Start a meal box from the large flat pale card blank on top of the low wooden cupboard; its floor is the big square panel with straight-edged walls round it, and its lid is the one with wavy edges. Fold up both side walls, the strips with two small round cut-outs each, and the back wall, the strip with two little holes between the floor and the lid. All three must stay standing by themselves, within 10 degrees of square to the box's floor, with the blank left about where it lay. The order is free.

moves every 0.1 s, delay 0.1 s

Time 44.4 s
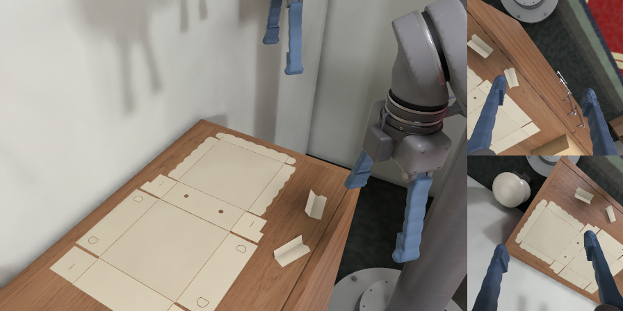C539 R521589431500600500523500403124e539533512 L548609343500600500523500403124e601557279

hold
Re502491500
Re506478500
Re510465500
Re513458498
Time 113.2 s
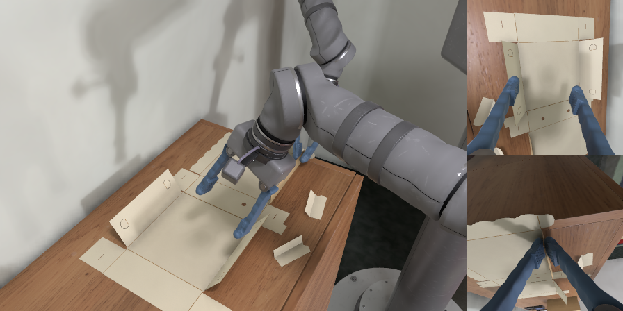C539 R537654429476588460585500448000e547558529 L488629367457589511435461566085e576572302

L454509511522494510500
L455512513522494510500
L455515515521494510500
L456520517520494509500
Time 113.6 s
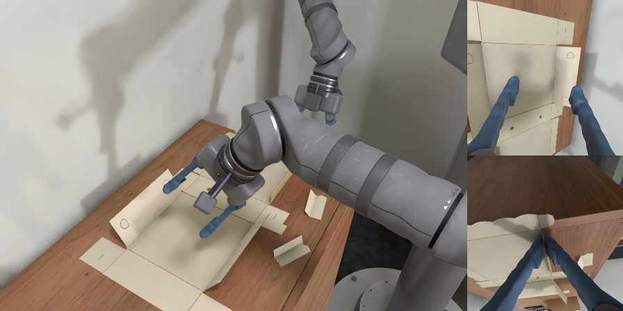C539 R537654429476588460585500448000e547558529 L473632370447580528437441550085e577580305

L458524518517495508500
L466526516512497506500
L475526513
L486519509
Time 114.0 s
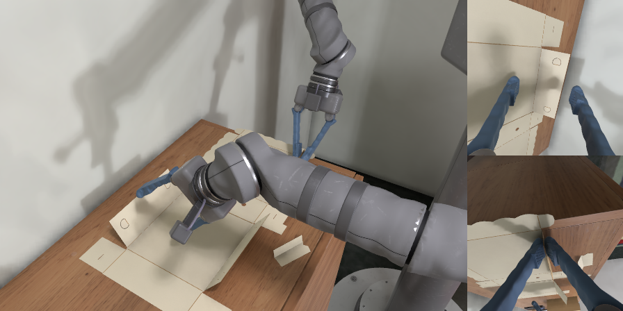C539 R537654429476588460585500448000e546558529 L461640375440571537439430537085e575588313

hold
hold
hold
hold
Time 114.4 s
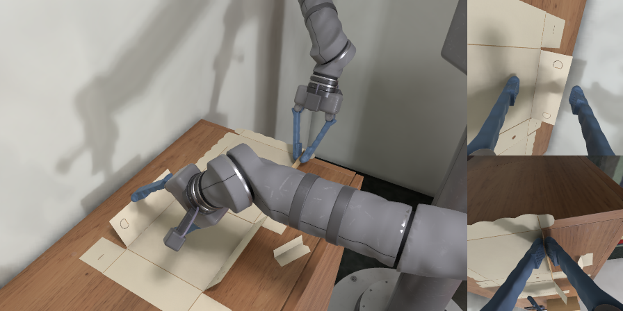C539 R537654429476588460585500448000e547558529 L460642376440571537440429536085e574590315

L500501501
L499504502
L498510503499500500500
L498514503
L499515502
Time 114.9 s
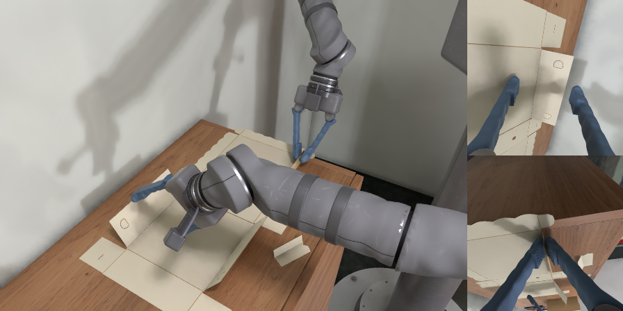C539 R537654429476588460585500448000e547558529 L459644377440571537440429537085e573591316

R500495500 L500513500
R499486499 L500510500
R498476497 L500508500
R496469493
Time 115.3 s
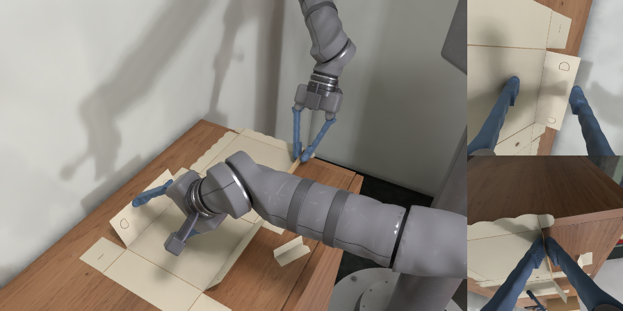C539 R537652429476588460585500448000e546556529 L459647377440571537440429537084e574592317

R493462489
R490456484500500500500
R487451479501501499500
R485449475502500499500
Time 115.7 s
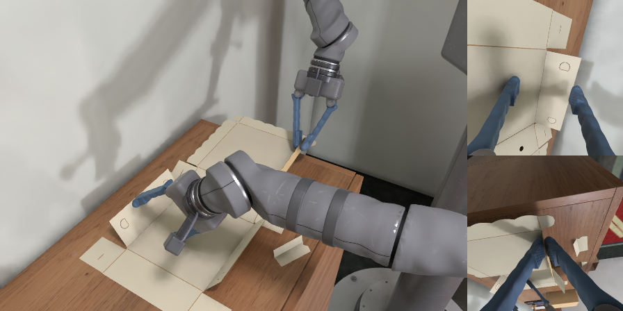C539 R535640426476589461585500448000e545547527 L459647377440571537439430537084e573591318

R482448472503500499500
R480449468503500499500
R477451464502500499500
R475454460502500499500
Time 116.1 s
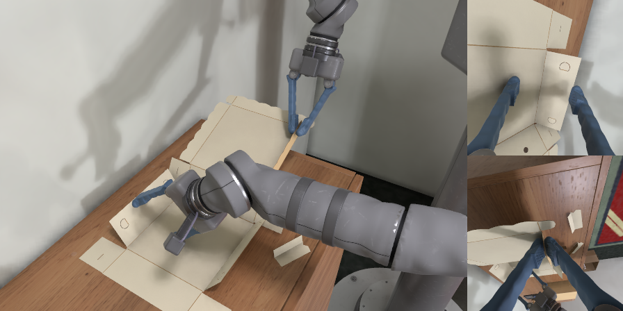C539 R529624417478591464585500448000e542535517 L459647377440571537439430537084e573591318

R473459456502500499500
R471464453502500499500
R469470450502500499500
R468475448502500499500
